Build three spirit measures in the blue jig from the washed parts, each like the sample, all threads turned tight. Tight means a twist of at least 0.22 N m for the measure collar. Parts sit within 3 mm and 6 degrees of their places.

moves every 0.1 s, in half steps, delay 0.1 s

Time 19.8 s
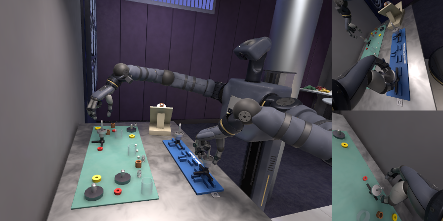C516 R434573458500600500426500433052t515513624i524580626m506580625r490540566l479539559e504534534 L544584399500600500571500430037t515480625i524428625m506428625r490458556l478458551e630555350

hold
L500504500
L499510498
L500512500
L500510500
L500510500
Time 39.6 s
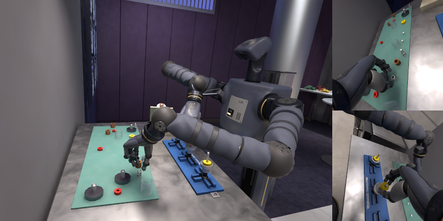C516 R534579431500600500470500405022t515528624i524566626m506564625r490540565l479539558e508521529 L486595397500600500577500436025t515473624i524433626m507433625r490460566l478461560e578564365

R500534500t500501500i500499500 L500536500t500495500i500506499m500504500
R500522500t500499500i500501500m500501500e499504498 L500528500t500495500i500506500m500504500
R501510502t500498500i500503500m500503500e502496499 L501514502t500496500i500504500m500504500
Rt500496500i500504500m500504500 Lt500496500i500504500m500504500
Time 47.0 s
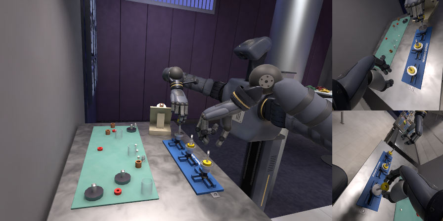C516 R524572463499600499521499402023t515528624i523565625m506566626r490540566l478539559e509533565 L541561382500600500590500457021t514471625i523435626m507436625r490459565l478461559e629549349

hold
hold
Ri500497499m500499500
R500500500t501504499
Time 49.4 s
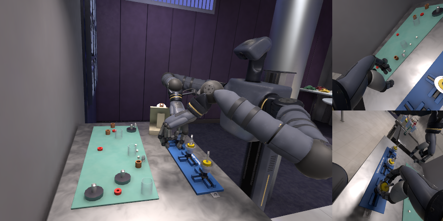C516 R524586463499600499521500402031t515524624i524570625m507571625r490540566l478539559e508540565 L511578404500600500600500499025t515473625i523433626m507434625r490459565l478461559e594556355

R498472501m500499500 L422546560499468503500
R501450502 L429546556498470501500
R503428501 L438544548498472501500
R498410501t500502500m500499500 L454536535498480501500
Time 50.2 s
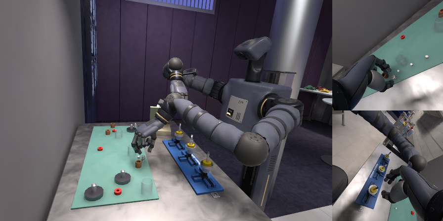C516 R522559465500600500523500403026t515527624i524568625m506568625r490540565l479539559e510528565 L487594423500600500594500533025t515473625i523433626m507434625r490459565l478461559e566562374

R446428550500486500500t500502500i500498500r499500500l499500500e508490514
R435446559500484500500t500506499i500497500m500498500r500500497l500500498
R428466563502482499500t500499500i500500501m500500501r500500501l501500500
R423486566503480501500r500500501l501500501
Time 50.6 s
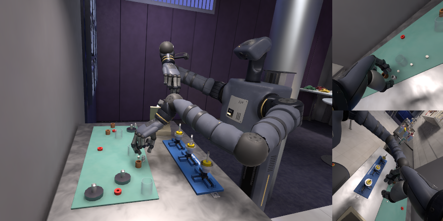C516 R509542477500600499534499406021t515530624i524566625m506566625r490540564l478539558e512527569 L487594423500600500594500533025t515473625i523433626m507434625r490459565l478461559e566562374

R421504567501480502500i500501500m500501500 L500500500
R423520566500480500500e500518512
R425532565502482499500e501516509
R428544563503482501500
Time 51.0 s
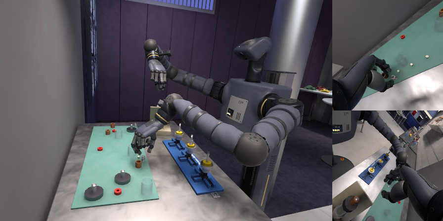C516 R492543492500600499548499412025t515527624i524567625m506567625r490540566l479539560e513531572 L487594423500600500594500533025t515473625i523433626m507434625r490459565l478461559e566562374

R432552558501482502500
R437562555501484502500
R443570552501486502500
R448578546503488501500
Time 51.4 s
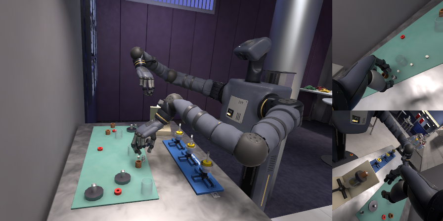C516 R477556505500600499559499419025t515527624i524567625m506567625r490540566l479539560e512538573 L487594423500600500594500533025t515473625i523433626m507434625r490459565l478461559e566563374

R454586540503488501500e497528499
R461592531501490502500e498526501 L500500500
R469594526500492500500
R479592520500494500500
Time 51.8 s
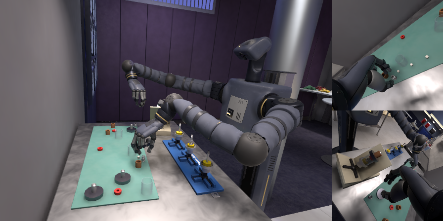C516 R467575513500600500565500424025t515527624i524567625m506567625r490540566l479539560e511545572 L487594423500600500594500533025t515473625i523433626m507434625r490459565l478461559e566562374

R487582510
R493564507
R497542502
R500522500
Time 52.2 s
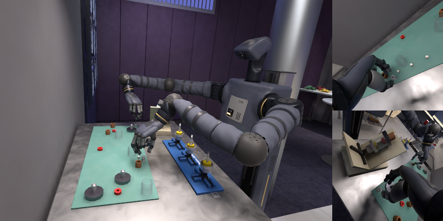C516 R465592516500600500567500426025t515527624i524567625m506567625r490540566l479539560e511551572 L487594423500600500594500533025t515473625i523433626m507434625r490459565l478461559e566562374

R502508499
hold
hold
L499516498
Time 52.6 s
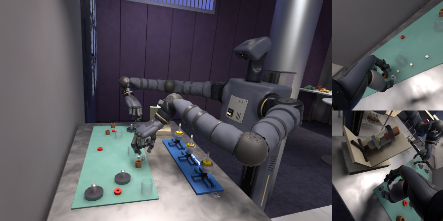C516 R465594515500600500567500426025t515527624i524567625m506567625r490540566l479539560e511552573 L487594423500600500594500533025t515473625i523433626m507434625r490459565l478461559e566562374

R500500500500498500500 L499532498t500495500i500505500m500504500
L499536498t500494500i500506500m500505500
L499528498t500494500i500506500m500505500
L500516500t500495500i500507500m500505500
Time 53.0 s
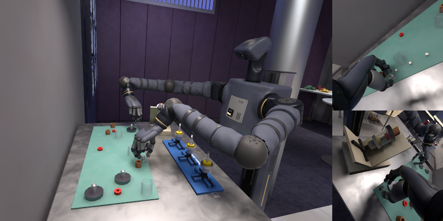C516 R465594515500600500567500426025t515527624i524567625m506567625r490540566l479539560e511552572 L487600423500600500594500533016t515469625i523438626m507438625r490459565l478461559e567566375

Lt500495500i500507500m500505500
Lt500495500i500507500m500505500
Lt500499499i500502499m500505500
Lt500494498i499504498m499501499
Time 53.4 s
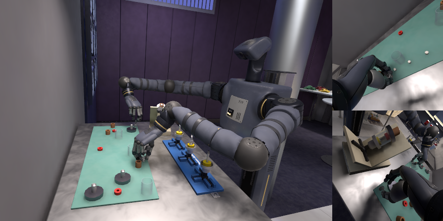C516 R465594515500600500567500426025t515527624i524567625m506567625r490540566l479539560e511552572 L487602423500600500594500533008t515466625i524443627m507442626r490459565l478461559e567566375

Lt501489497i499505498m499502498r500500497l501499498
Lt501491498i499504499m500500499
L502498499t501493498m500502499r500500497l501500497
L504486500t501495498r500500497l500500498
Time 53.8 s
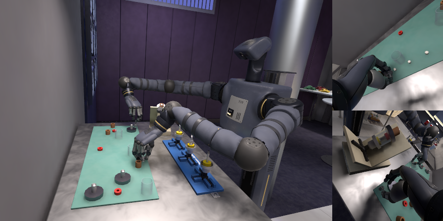C516 R465594515500600500567500426025t515527624i524567625m506567625r490540566l479539560e511552572 L487602423500600500594500533007t515464625i524443626m506442625r490459563l479460557e567566374

L511470495501504502500i499506498l500500498
L529460487501514502500
R502498499 L552456478500524500500
L571452470500532500500
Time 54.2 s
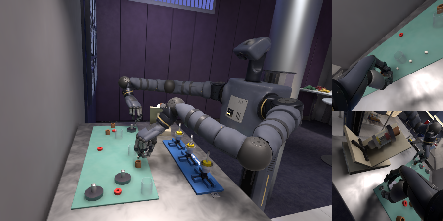C516 R465594516500600500567500426025t515527624i524567625m506567625r490540566l479539560e511552572 L490596422499600500596501529007t514465624i524444626m506443625r490459561l479460555e570564371

L582450466500536500500t502493498r499499499l500499499
L587450463501540497500
L589452462501542497500t502492498r500499498l500499498
L589456462500542500500r500499498e603470453
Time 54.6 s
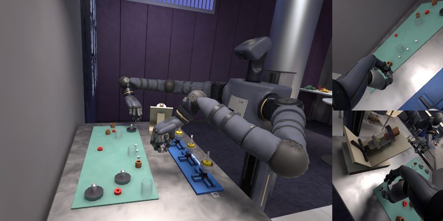C516 R465594515500600500567500426025t515527624i524567625m506567625r490540566l479539560e511552572 L510584413500600500600500498007t515465624i524444626m506443625r490459560l478459554e592559356

Re503494501 L589458462502542499500i498506498e604474462
L591458461501542497500m500503499l500500499e603480472
L589462462501542497500e605476480
L582470466502538499500e593484490
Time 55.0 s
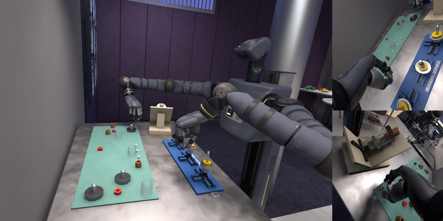C516 R465594515500600500567500426025t515527624i524567625m506567625r490540566l479539560e511551572 L530575404499600499594500467007t515465624i524444626m506443625r490458558l478459553e615553350

L571478470502532499500e584486495
L548490480502524499500
L528498488502514499500
L512504493499506498500
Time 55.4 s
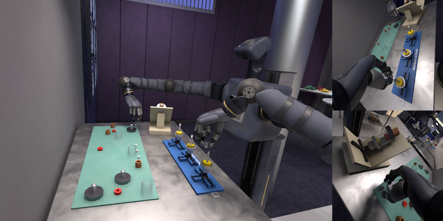C516 R465594515500600500567500426025t515527624i524567625m506567625r490540566l479539560e511551572 L543571399499600500585501447007t515465624i524444626m506443625r490458558l478459552e629551349

L503502498499502498500
L500500500
hold
hold
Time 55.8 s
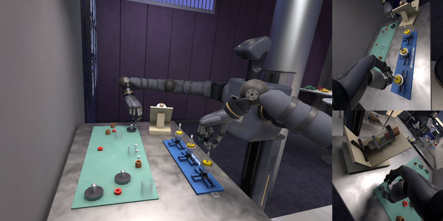C516 R465594515500600500567500426025t515527624i524567625m506567625r490540566l479539560e511551572 L544571399500600500584500446007t515465624i524444626m506443625r490458558l478459552e629551349

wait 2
L499506498
L499514498
L499516498
L500512500
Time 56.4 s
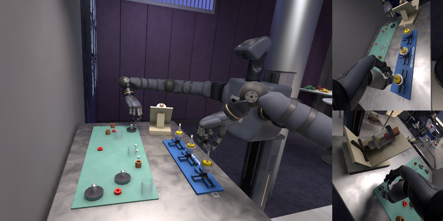C516 R465594515500600500567500426025t515527624i524567625m506567625r490540566l479539560e511551572 L544574398500600500584500446007t515465624i524444626m506443625r490458558l478459552e630551349

hold
hold
hold
R500518500 L500512500
R499534498t500504500i500497500m500496500 L502524499
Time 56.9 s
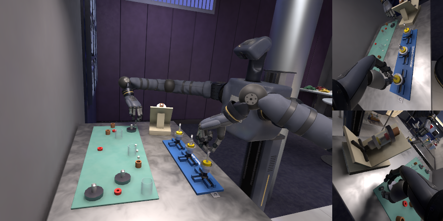C516 R465594515500600500567500426025t515527624i524567625m506567625r490540566l479539560e511552572 L544575398500600500584500446007t515465624i524444626m506443625r490458558l478459552e630551349

R499536498t500505500i500496500 L500532500
R500528500t500505500i500496500m500495500 L500534500t502494498i499505498m500501499
R500516500t500504500i500496500m500495500 L500528500t501498500i500502500m500501500
Rt500504500i500496500m500495500 L500520500t500501500i500499500m500499500
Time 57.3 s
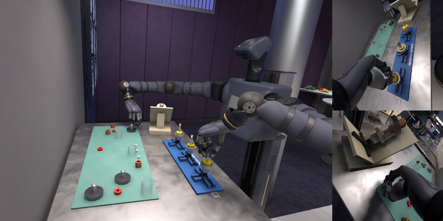C516 R465602515500600500567500426016t515532624i524563625m506562625r490540566l479539560e511554572 L544582398500600500584500446007t515465624i524444626m506443625r490458558l478459552e633552350

Rt500504500i500495500m500495500 L500510500t500502500i500498500m500498500
Rt500504500i500495500m500495500 Lt500503500i499497500m500496500
Rt500499500i500495500m500495500 Lt500504500i500496500m500495500
Rt500503499i500499499m500499499 L500496500i500495499r500501502l500501502
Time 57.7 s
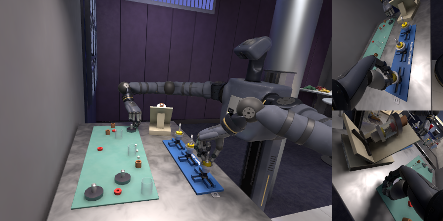C516 R465602515500600500567500426008t515534625i524558626m506557626r490540566l479539560e511554572 L544584398500600500584500446013t515468625i524441626m506440625r490458558l478459552e633552350

Rt501508498i499498499m500499499r500500498l500500498 L500480500t500508500i500490499m500492500r500501505l501502503
R501496502t501512497m500499499r500500497 L500462500t500506499r500501504l501501505
R501482502t501510497i499497499m500498499l501500497 L500450500t500504500r500500504
R502462499i499494498m500496498r500500497 L494448499i500499500m500498500r500500502l500500503
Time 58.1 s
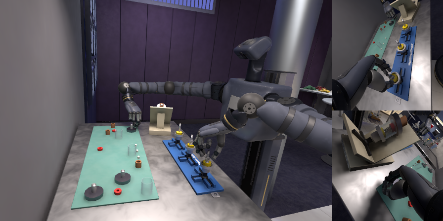C516 R465601515500600500567500426007t515536624i524559626m506557625r490540564l479539558e511554572 L544578398500600500584500446029t515475624i524431625m506432625r490459562l479461556e631552350

R503436498500502500500r500500497l501501497 L474466492500498500500r500500502
R506416494 L449488482r500500502l500500502
R512406488500502500500r500500497l500500498e501458497 L425506473500496500500e437510501
R519402481500504500500t500508498l500500498e500458500 L407516468500494500500r500501501
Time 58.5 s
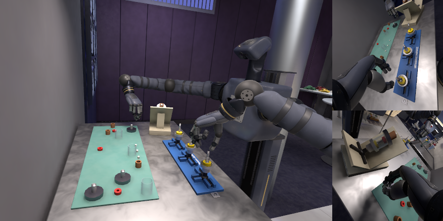C516 R465588515499600499567500426007t515536624i524558625m507557625r490540561l479540555e511550572 L538572396500600500585500447030t515476625i524431625m506431625r490459565l478461559e624553349

R529402475502508499500r500501497l500500498e503462501 L402522466500494500500r500501501
R537406468500510500500e503462501 L400528467
R549416461500512500500r500501498l500501498e505468504 L400530467498494501500
R558424453499514498500e505472504 L401532465
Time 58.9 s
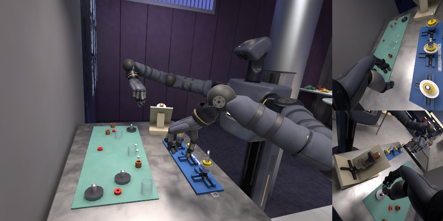C516 R471567509499600500563501422007t515536624i524558625m507556625r490541558l479540553e511541573 L517577389501600501586500450030t515476625i524431625m506431625r490460566l478461560e606556351

R564438444499516498500e504478502 L402534466499494503500
R570452438500518500500t501509497r500501499l500501499e503480501 L402538466499494503500
R575468435499520498500e504482502 L402540466498494501500
R577480431499520498500e503486501 L405542467498494501500
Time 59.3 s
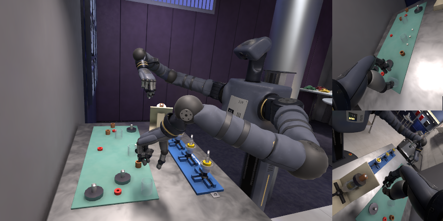C516 R488551495499600501551501414006t515536624i524558625m507556625r490542556l478541551e513534573 L492585381501600501589500454030t515476625i524431625m506431625r490460566l478461560e585559360

R579494430499520498500r499501499e500484493 L417544471
R579506430497520499500 L431544476498496504500
R577520431498520501500 L455536483
R577530434500520500500 L478526490
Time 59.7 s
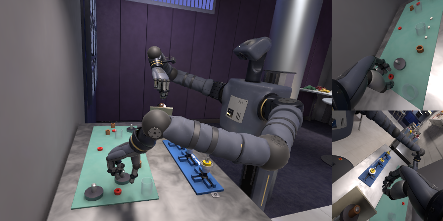C516 R505551480499600500537501407006t515536624i524558625m507556625r490542555l478542551e512531571 L475595375500600500590500457030t515476625i524431625m506431625r490460566l478461560e572560368

R573544436499518498500 L492514495498498501500
R565556441497516499500e492496479
R550562455497512499500
R536562471498510501500
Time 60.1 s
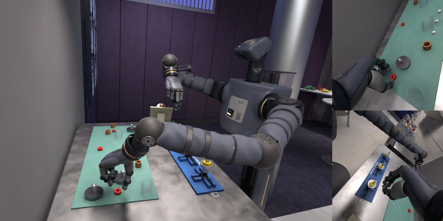C516 R520562466499600500525500403006t515536624i524558625m507556625r490543555l478542550e510530566 L473597374500600500591500457030t515476625i524431625m506431625r490460566l478461560e571561369

R518550484
R506534494
R501518497
hold
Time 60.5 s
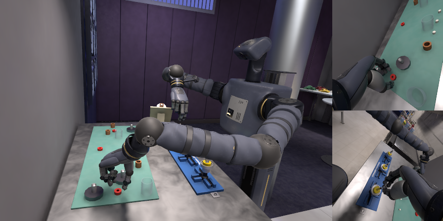C516 R524571463499600500521500402006t515536624i524558625m507556625r490543555l478542550e509533564 L473597374500600500591500458030t515476625i524431625m506431625r490460566l478461560e571561369

hold
hold
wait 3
R499506503
R499512503
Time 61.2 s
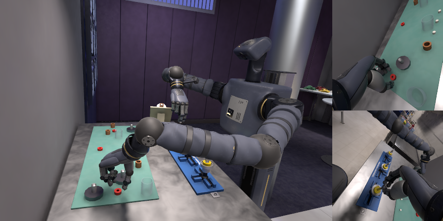C516 R524572463499600500521500402006t515536624i524558625m507556625r490543555l478542550e509534565 L473597374500600500591500458030t515476625i524431625m506431625r490460566l478461560e571561369

R499514503t502508498r500501500
R500510500
R500506500
hold
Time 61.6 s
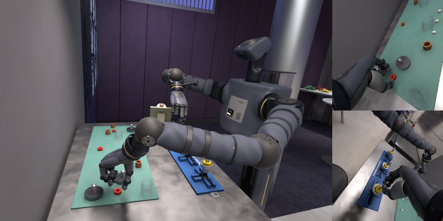C516 R524574463499600500522500402007t516536624i524558625m507556625r490543556l478542551e509535565 L473597374500600500591500458030t515476625i524431625m506431625r490460566l478461560e571561369

hold
hold
R500510500 L498514501
R500522500 L498528501
R500532500 L500528500
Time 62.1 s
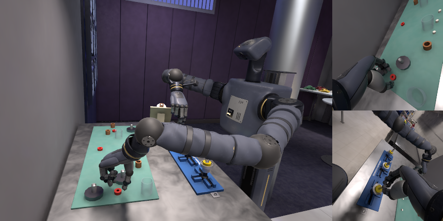C516 R524576463499600500522500402007t516536624i524558625m507556625r490543556l478542551e509536565 L473599374500600500591500457030t515476625i524431625m506431625r490460566l478461560e571562370

R500536500t501507498i499496499m500498499 L500520500t500495500i500504500m500504500
R500530500t500502500i500499500m500499500e499508503 L500512500t500494500i500505500m500505500
R500520500t500499500i500501500m500501500 L500506500t500494500i500505500
R500508500t500498500i500502500m500502500 Lt500496499i500501500m500501500
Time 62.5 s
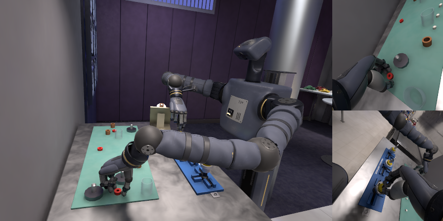C516 R524583463499600500521500402008t516535625i524559626m507557625r490543556l478542551e508538565 L473603374500600500591500458024t515474625i524435625m506435625r490460566l478461560e572563370

Rt500497500i500503500m500504500 L498506501t501491498i500503499m500502499r500500498l501500499
Rt500496500i500504500m500504500 Lt501488497i499504499m500504499r500500497l501500497
R499498498t500497500m500504500r500498504l500499503 Lr500500497
R500482500t500492500i500507500m500509500r500499504 Lr500500497l501500497
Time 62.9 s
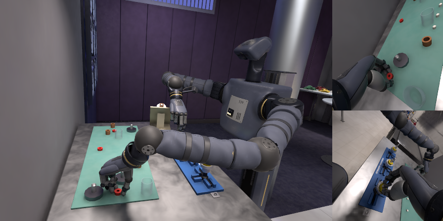C516 R524583463499600500522500402016t516531625i524563626m507561625r490543556l478542551e508538565 L473603374500600500591500458016t515469624i523438625m506437625r490460564l479461558e571564370

R500464500r500498507l501498506 L499502503i500503499r500500497
R497452499r500500504l501499503 L501486502m500503499r500500497l500500498
R496446500502502499500r500500503l501498503 L507466503r500500497l500500498
R481454507500512500500r500500502l501499503 L527444509500502500500l500500498
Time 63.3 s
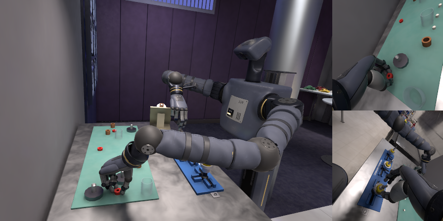C516 R524575463499600500521500402029t515524625i524569626m507569625r490541562l478540556e509534565 L473601374500600500590500457015t515468624i523438625m506437625r490460561l479461555e572562369

R463468516500524500500r500500502 L550436516r500499497l500499498
R437480524499538498500r500500502e517482532 L570438523500504500500
R416490531500548500500l500500501e519488538 L583444529e571486454
R406500534500554500500r500499501e516496534 L592452531502504499500r500499499l500499498e574486457
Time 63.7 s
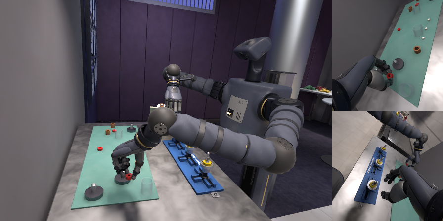C516 R513569467500600500499500400030t515524625i524569626m507569625r490541565l479539559e512531571 L485588379500600499590500455015t515468624i524438625m506437625r490459558l479460553e584559360

R402506535500558500500 L595458533502506499500e574488464
R402510535500558500500r500499501 L598464534502506499500e573490469
R402514535501558502500 L598466534502506499500r499499499e575486473
R402518535501558502500 L598470534502506499500
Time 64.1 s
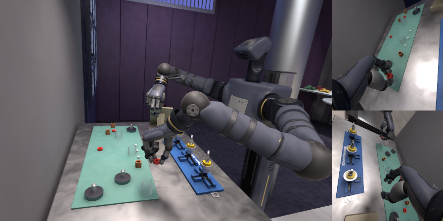C516 R491570475501600500456500410030t515524625i524569626m507569625r490540566l479539559e515531576 L506579386499600499588500452015t515468624i524438625m506437625r490459557l478459551e601557353

R403522534501556502500 L598472534502506499500
R403528534501556502500 L601476534501506497500
R405530533499556503500 L600480533501506497500
R405534533499556503500 L591486529501506497500
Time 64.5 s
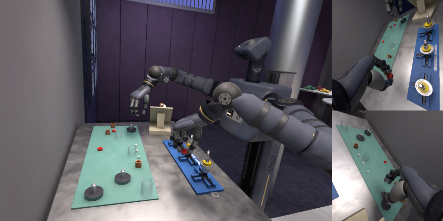C516 R469575483500600500422500437030t515524625i524569626m507569625r490540566l479539559e513532575 L528573393499600499586500449015t515468624i524438625m506437625r490458556l478459551e618554350

R407540532501554502500e485506472 L577492526
R410548529501552502500e482506464 L552500520502502499500
R418554527501548502500 L531506512502502499500
R434560522500540500500 L514506503
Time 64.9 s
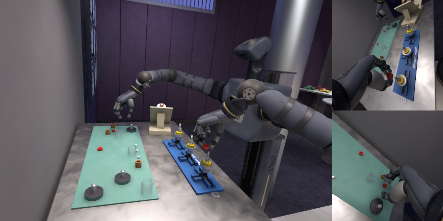C516 R449584490500600500404500473030t515524625i524569626m507569625r490540566l479539559e510535568 L543572398499600499585500447015t515468624i524438625m506437625r490458556l478459551e629551349

R451560516500528500500 L503502501
R475550508501516502500
R492534502
R498516501
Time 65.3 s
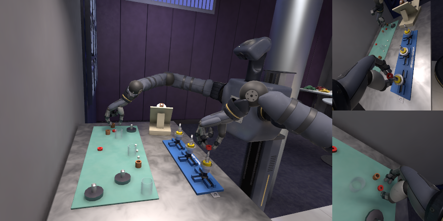C516 R440596493500600500400500492030t515524625i524569626m507569625r490540566l479539559e508540564 L544572399500600500584500446015t515468624i524438625m506437625r490458556l478459551e629551349

R500504500
hold
hold
L502508499
L503514498
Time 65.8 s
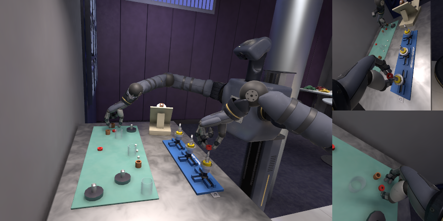C516 R440597493500600500400499491030t515524625i524569626m507569625r490540566l479539559e508540564 L544573399500600500584500446015t515468624i524438625m506437625r490458556l478459551e630551349

L503514498
L503512501
L501508502m500504498r500499500l500499500
hold
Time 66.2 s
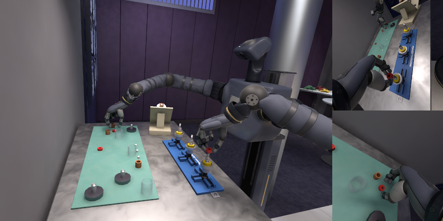C516 R440597493499600500400499491030t515524625i524569626m507569625r490540566l479539559e508540564 L545575398500600500584500446015t515468624i524438625m506437625r490458556l478459551e631552350

hold
R499514498 L500508500
R501526497 L500516500t501495499i500502500m500503499
R501530497 L500518500t500498500i500501500m500501500
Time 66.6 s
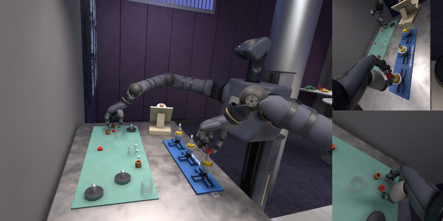C516 R440598493499600500400499491030t515524625i524569626m507569625r490540566l479539559e508540564 L545576398500600500584500446015t515468624i524438625m506438624r490457556l478458551e631552350

R499524498t500506499i500494499m500496500 L500514500t500501500i500499500m500499500
R500512500t500507499m500495500 Lt500502500i500498500m500498500
R501504502i500495500 Lt500503500i500496500m500497500
Rt500501500i499501500m499500500 Lm500497500
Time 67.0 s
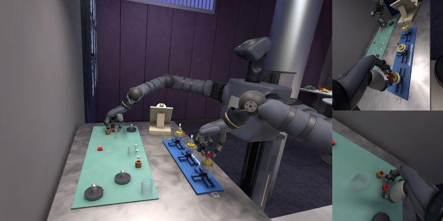C516 R440603492499600500400499491023t515527624i524564625m507566625r490540566l479539559e507543563 L545579398500600500584500446018t515469624i524437625m506436625r490457556l478458551e632552350

R498504501t500505499i499499500m499498499r500500499l500501499 L500498500t500503500m500497500
Rt500509498i499496499m500496499r500500497l501500497 L498482501t500511500i500490500m500490500r500501502l501502503
Rm500496499l501500497 L497466499r500502506l501503504
Rr500500497l501501497 L490464495t500508500i500492500r500501504l500501504
